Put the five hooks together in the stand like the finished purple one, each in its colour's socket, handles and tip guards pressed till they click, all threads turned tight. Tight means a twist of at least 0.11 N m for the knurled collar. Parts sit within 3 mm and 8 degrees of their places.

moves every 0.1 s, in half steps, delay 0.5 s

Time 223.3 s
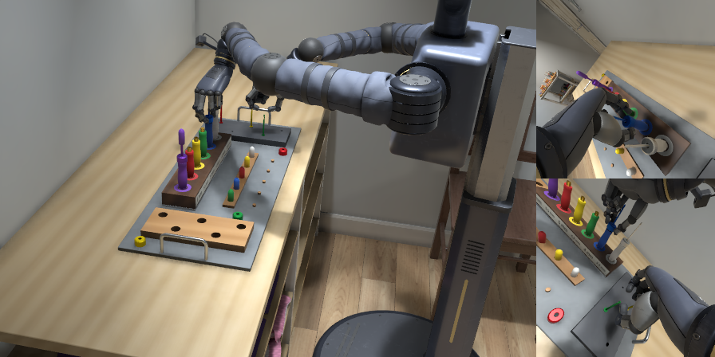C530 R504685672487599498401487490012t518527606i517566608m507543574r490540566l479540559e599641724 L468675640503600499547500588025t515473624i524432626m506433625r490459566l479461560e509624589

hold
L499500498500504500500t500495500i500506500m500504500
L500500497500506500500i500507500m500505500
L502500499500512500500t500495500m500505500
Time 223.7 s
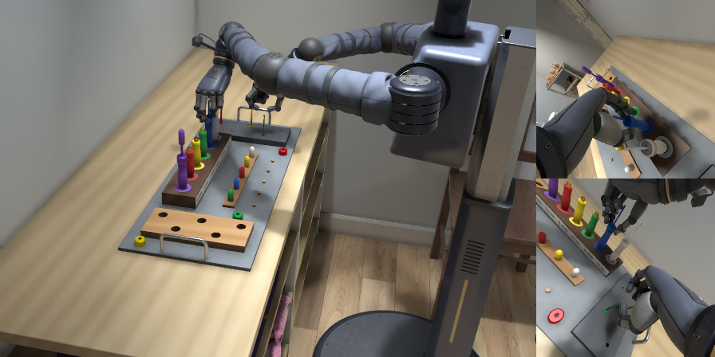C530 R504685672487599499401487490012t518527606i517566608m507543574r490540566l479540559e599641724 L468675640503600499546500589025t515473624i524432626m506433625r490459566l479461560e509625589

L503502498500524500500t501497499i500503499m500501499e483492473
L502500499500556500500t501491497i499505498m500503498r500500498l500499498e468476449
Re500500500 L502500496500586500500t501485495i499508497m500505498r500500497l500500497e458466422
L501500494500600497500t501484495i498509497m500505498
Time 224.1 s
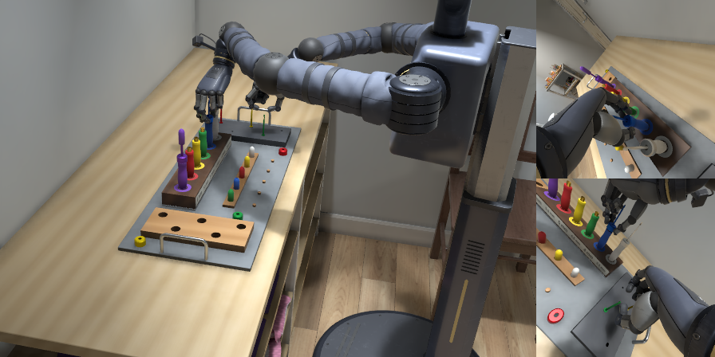C530 R504685672487599499401487490012t518527606i517566608m507543574r490540566l479540559e599641724 L468675639503600499548500588020t515471625i524436626m506436625r490459566l479461560e509625588

L501500494500608497500i498510497m499505498r500500497l501500497
L498500497500612500500r500500497
L498500497500610500500m500505498l501499498
L499500498502610499500t500485496i499510497r499500497l500500498
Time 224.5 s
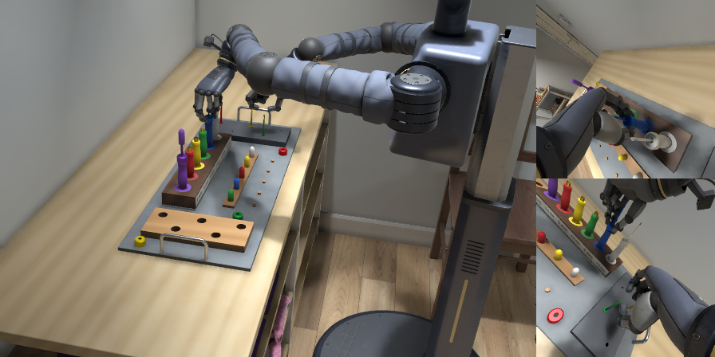C530 R504685672487599498401487490012t518527606i517566608m507543574r490540566l479540559e599641724 L468675639501600497579501562017t516469624i524437626m506438625r490459564l479461558e502620577

Re500500500 L497500500502610499500e493504411
L497500500502602499500r500499497l500500498
L496500501502588499500
L496500501502580499500
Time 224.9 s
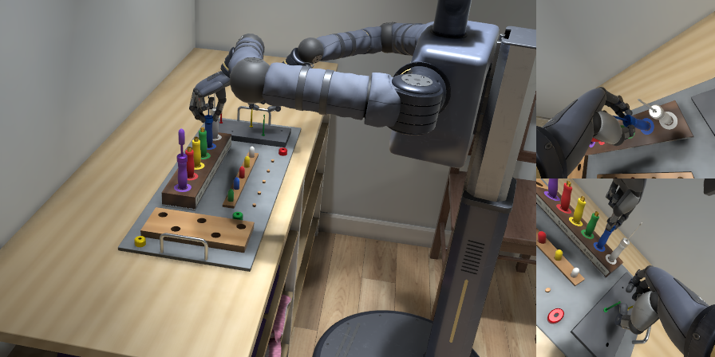C530 R504685672487599498401487490012t518527606i517566608m507543574r490540566l479540559e599641724 L468675639500600496599500484016t516469624i524437626m506438624r491459561l480461555e496618556

L494500502503578500500r499499498l500499499
L494500502503576500500
L497500502502578499500
L497500502500582500500t499485495r500499499l500499499
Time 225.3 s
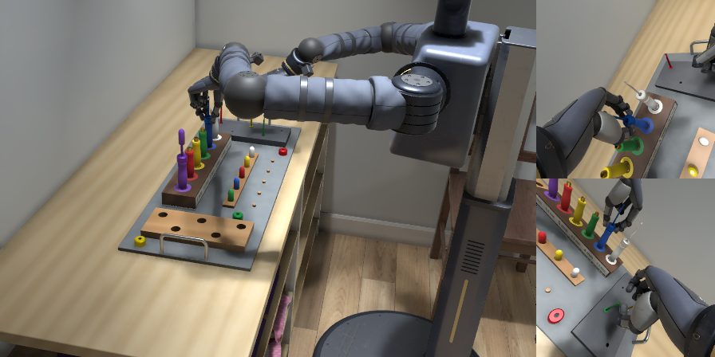C530 R504685672487599499401487490012t518527606i517566608m507543574r490540566l479540559e599641724 L468675639497600497560499420016t516469624i524437626m506438624r490459558l479460553e495620541

L496500505500584500500e506544560
L500500503500588500500
L502500499499596498500
L504500499499586498500
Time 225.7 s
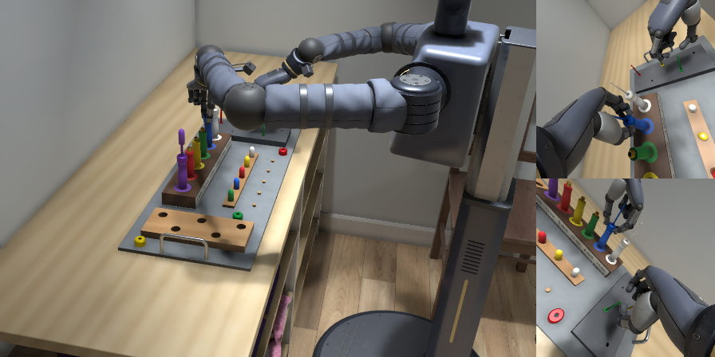C530 R504685672487599499401487490012t518527606i517566608m507543574r490540566l479540559e599641724 L467675639496600499506500400016t515469624i524437626m506438624r490458556l478459552e495626541

L504500499500546500500
L504500499500514500500
hold
Lt502485495
